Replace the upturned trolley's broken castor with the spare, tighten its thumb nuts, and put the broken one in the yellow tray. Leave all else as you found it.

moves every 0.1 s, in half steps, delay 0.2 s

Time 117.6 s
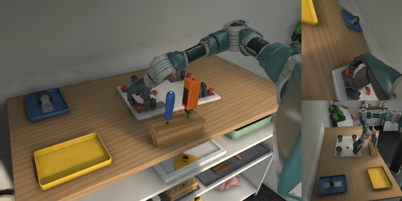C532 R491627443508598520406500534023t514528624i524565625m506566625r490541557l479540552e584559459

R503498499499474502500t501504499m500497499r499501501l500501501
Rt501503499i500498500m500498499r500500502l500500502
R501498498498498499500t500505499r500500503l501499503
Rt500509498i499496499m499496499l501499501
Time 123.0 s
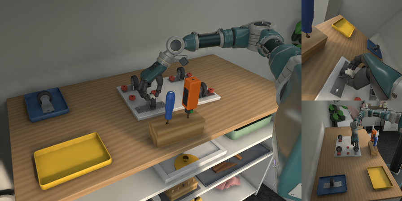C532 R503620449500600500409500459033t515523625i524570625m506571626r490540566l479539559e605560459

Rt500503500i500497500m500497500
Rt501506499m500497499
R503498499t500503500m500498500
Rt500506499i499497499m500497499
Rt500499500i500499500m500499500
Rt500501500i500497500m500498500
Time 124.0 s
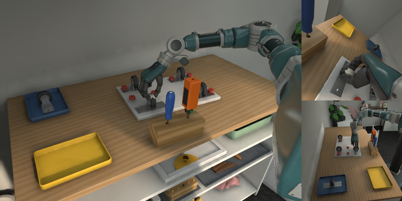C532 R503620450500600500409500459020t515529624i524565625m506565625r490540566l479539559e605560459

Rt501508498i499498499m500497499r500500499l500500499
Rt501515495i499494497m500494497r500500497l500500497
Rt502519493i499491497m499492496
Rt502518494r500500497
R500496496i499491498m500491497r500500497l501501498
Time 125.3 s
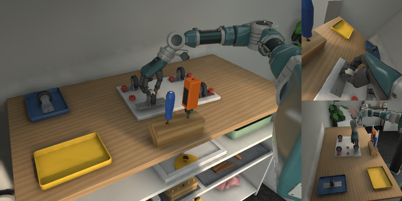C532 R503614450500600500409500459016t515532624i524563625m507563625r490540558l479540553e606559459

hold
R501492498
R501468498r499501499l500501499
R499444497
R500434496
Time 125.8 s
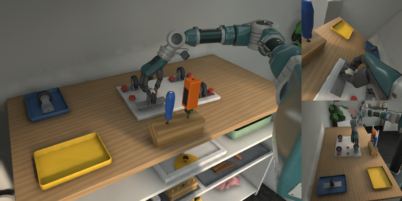C532 R503613450500600500409500459016t515532624i524563625m507563625r490541557l478541551e606559459

R500434496
R501444498
R501458498
R501476498
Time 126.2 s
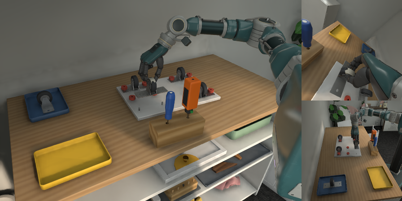C532 R503599449500600500409500459016t515532624i524563625m507563625r490542556l478542551e606557459

hold
hold
hold
B504505500
R501498496 B510513500
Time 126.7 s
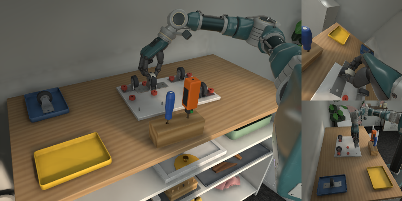C532 R503595450500600500409500459016t515532624i524563625m507563625r490542556l478542551e605556459

B518523501
B525532502
B531539502
B535545502
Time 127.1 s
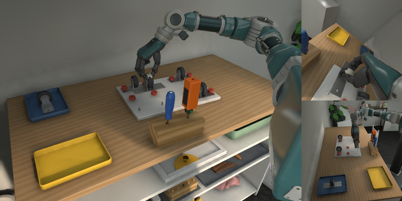C532 R498595447500600500409500459016t515532624i524563625m507563625r490542556l478542551e599556456

B538549502
B540551502
B540552502
B539550502
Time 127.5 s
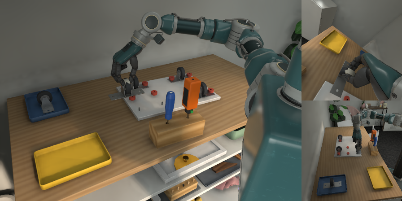C532 R476595434500600500409500458016t515532624i524563625m507563625r490542556l478542551e578556444

B536547502
B533542502
B528536501
B522529501
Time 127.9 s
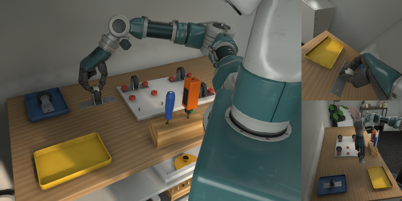C532 R451596419500600500409500458016t515532624i524563625m507563625r490542556l478542551e553556430

B515520501
B508510500
hold
hold
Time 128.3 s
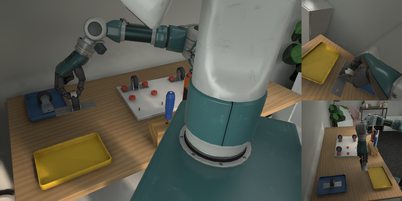C532 R436596411500600500410500457016t515532624i524563625m507563625r490542556l478542551e539556422

hold
hold
hold
hold
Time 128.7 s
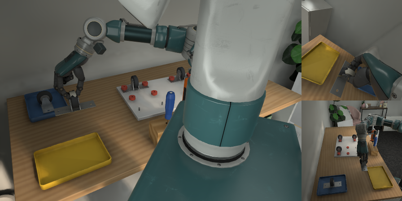C532 R437595411500600500409500458016t515532624i524563625m507563625r490542556l478542551e539556421

hold
hold
R506498470500488500500
R509498439500474500500
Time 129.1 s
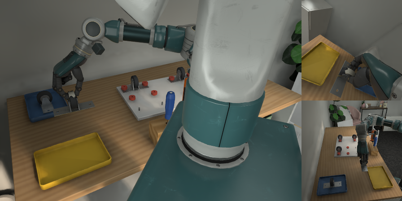C532 R436595411500600500409500457016t515532624i524563625m507563625r490542556l478542551e538556421

R511502414500464500500
R513508404500458500500
R514524406500460500500
R513538419500464500500
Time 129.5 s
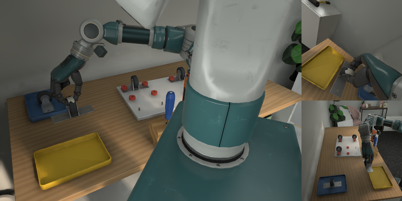C532 R438596400500600500418500443016t515532624i524563625m507563625r490542556l478542551e537556422

R511546435497472501500
R508546449497478501500e485504500
R506538464500484500500
R504526474500488500500
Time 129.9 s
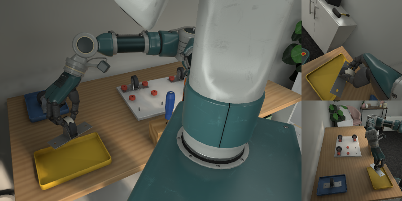C532 R440604383500600500436500423016t515532624i524563625m507563625r490542556l478542551e533557422

R504514484
hold
hold
hold
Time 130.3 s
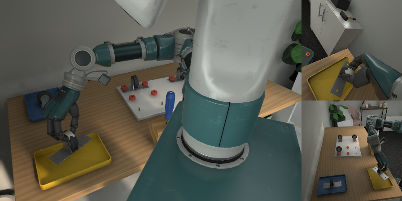C532 R441610377500600500443500418016t515532624i524563625m507563625r490542556l478542551e530558422

R499522497
R501546498
R501550498
R501538498
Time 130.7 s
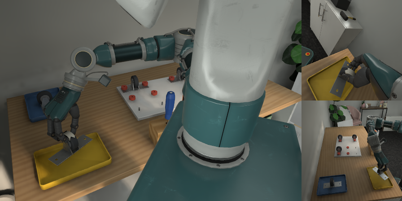C532 R441612377500600500443500418016t515532624i524563625m507563625r490542556l478542551e530558422

R501520496
hold
R503498497
hold
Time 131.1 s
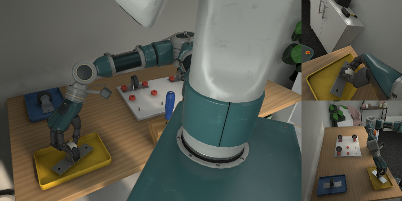C532 R441621377500600500443500418016t515532624i524563625m507563625r490542556l478542551e529561422

hold
hold
R499500497
R499504497
R501506496
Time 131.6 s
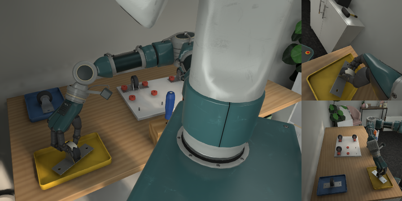C532 R441621377500600500443500418016t515532624i524563625m507563625r490542556l478542551e530561422

R501506496
R501506496
R501506498
R501498498i499492498m499491496r500501500
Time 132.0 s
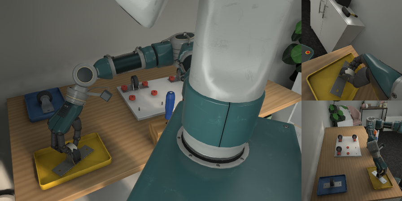C532 R441622377500600500443500418016t515532624i524563625m507563625r490542556l478542551e529561422

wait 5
Rt501516495
Rt501508498i500496499m500496498
R503498499503500499500t500499500i500501500m500501500
R503496499
R501496496t500499500i500502500m500502500
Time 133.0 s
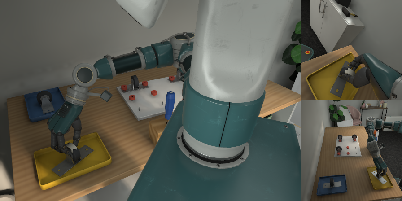C532 R441623377500600500443500418016t515532624i524563625m506563625r490543556l478542551e529561422

Rt500498500i500502500m500502500
R501490498t500497500i500503500m500503500
R501460498t500494500i500505500m500505500r500499502l500499501
R497430501500504500500r500498506l501498505
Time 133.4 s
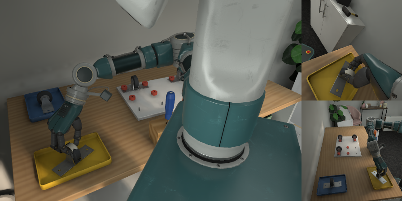C532 R441622377500600501443501418021t515529624i524565625m506565625r490543556l478542551e529561422

R483418521500518500500i500503500m500503500r500499505l501497505
R469426546500538500500r500499503l501498505
R449454572500558500500r500498503l500500503
R437484591502570501500r500498503l500500503e492486499
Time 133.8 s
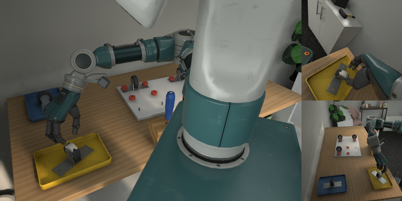C532 R439610379500600500438501421031t515524624i524570625m506570625r490541561l478540555e530559422

R432498600502576501500r500499503
R431500602502578501500
R431500602502576501500r500501502l501500501
R429498601504576501500
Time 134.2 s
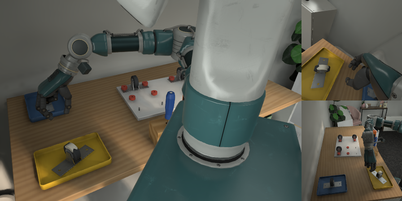C532 R427604398501600500408501460032t515523624i524570625m506570625r490539564l478539558e529556422

R430500599504578501500e441482491
R430500599504578501500e430482487
R431498602504578501500e415486481
R432502600504576501500e401490473
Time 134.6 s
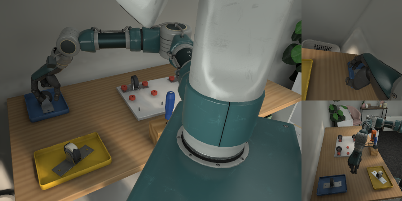C532 R412604420501600499401501516032t515523624i524570625m506570625r490540566l479539559e518553421

R436508590504570501500
R442516580504564500500
R457524565504552500500
R469528546504536500500
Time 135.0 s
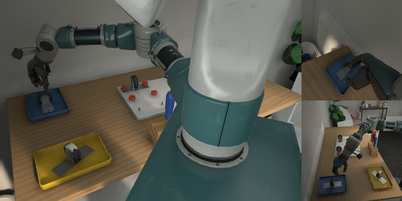C532 R397604442500600499424500565032t515523624i524570625m506570625r490540566l479539559e499551415

R483522526502522501500
R492512510502512501500
R499504502
R500502500
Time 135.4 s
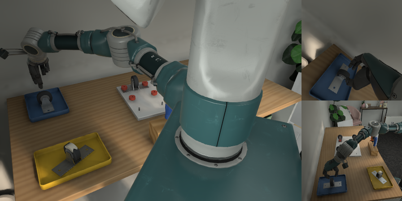C532 R389609453500600500447501585032t515523624i524570625m506570625r490540566l479539559e483555407

R501500498
hold
R501498496
hold
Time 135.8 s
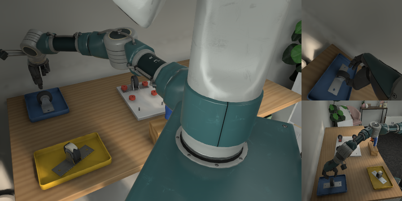C532 R388610454500600500448500586032t515523624i524570625m506570625r490540566l479539559e482555406

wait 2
R504518501500502500500
R505538504500504500500
R505546504
R504538501
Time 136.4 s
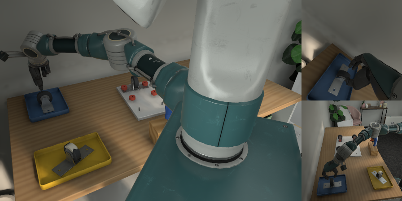C532 R389613454500600500449500586032t515523624i524570625m506570625r490540566l479539559e481556406

R503526499
R501512496
R502506494500502500500
hold
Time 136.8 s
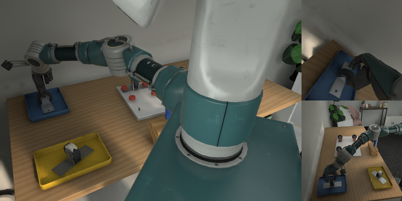C532 R389621455500600500450500586032t515523624i524570625m506570625r490540566l479539559e480561406

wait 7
R503498497
Rt500504500i499497500m500498500
Rt500501500i500498500m500499500
Rt500502500
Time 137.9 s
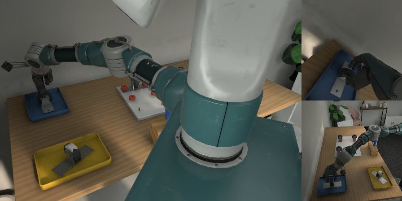C532 R389621455500600500451500587032t515523624i524570625m506570625r490540566l479539559e480561406

Rt500509498i500495499m500495499r500500498l500500498
Rt500501500i500499500m501500500r500500501l500499500
Rt500507499i499496499m500496499r500500499l500500499
Rt500496502i500502501m500501501r500500501l500500501
Rt500501501i500497501m500496501
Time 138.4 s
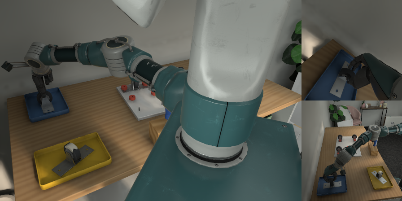C532 R389621455500600500451500587021t515530623i524566625m506567624r490540565l479539558e480561406

Rt500496501
Ri500494500m500495500
Ri500494500m500494500
Rt500509498i500496498m500497498
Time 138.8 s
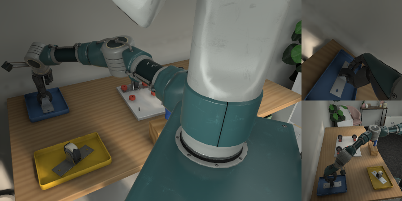C532 R389621455500600500451500587021t515528625i524564626m507564626r490540566l478539559e480561406

Rt501517496i499494497m500495497r500500497l501500498
Rt502523493i498492496m499493496
Rt502519494i498490497r500500497l501500497
R503494497m499491496r500500497l501500497
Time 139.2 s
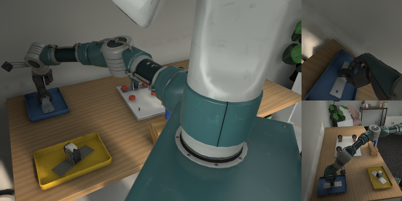C532 R389621455500600500451500587017t515530624i524561625m507562625r490540564l479539558e480561406

R503492497
R501488496r500500497l500500498
R502484494r500500497l500500498
R502476494
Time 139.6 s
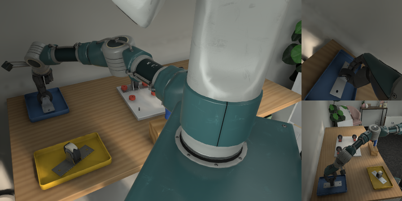C532 R389621455500600500451500587016t515530624i523561625m506561624r490540561l479539555e480561406

R503468497t502518494r500501497l500501498e497486497
R501472496e496484494
R501484496
Rr500501499l500501499
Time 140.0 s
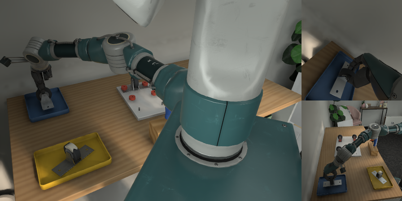C532 R389616455500600500451500587016t515530624i523561625m506561624r490540558l479540553e481559406

hold
hold
R503466497m500492497r499501499l500501499
R503434497
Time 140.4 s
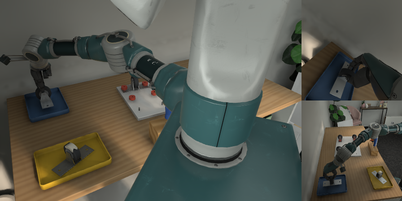C532 R389615455500600500451500587016t515530624i523561625m506561624r490541557l478541552e481557406

R502420494
R502428494
R501440496
R501454496
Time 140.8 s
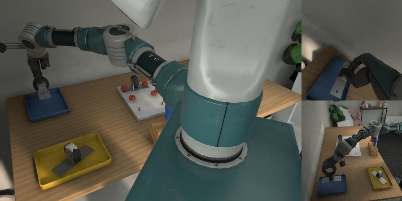C532 R389603455500600500451500587016t515531624i523561625m506562625r490542556l478542551e481553406

R501474496
hold
hold
hold
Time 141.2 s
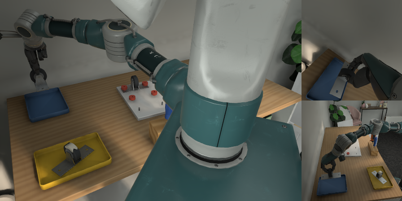C532 R389595455500600500450500587016t515531624i523561625m506562625r490542556l478542551e481549405

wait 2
B499498499
B496493497
B492485493
B487477490
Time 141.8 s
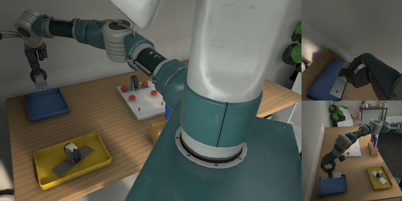C532 R389595455500600500451500587016t515531624i523561625m506562625r490542556l478542551e481549405

B483470486
B479464483
B476459481
B474456480
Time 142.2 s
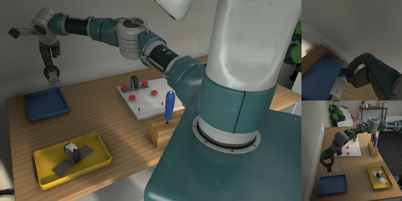C532 R402595466500600500453500588016t515531624i523561625m506562625r490542556l478542551e493549413

B473453478
B471451477
B471450477
B471451477
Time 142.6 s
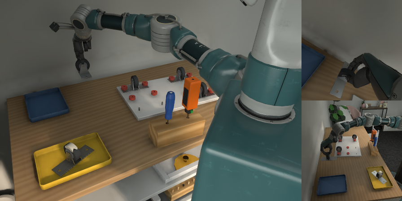C532 R430595486500600500459500591016t515531624i523561625m506562625r490542556l478542551e517549428

B473453478
B474456479
B477460482
B480465484
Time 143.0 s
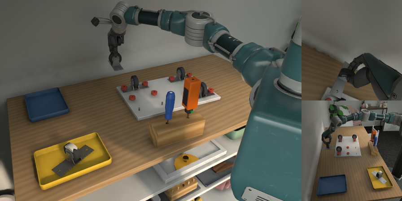C532 R463595508500600500465500594016t515531624i523561625m506562625r490542556l478542551e546549444

B484472487
B488479490
B492486494
hold
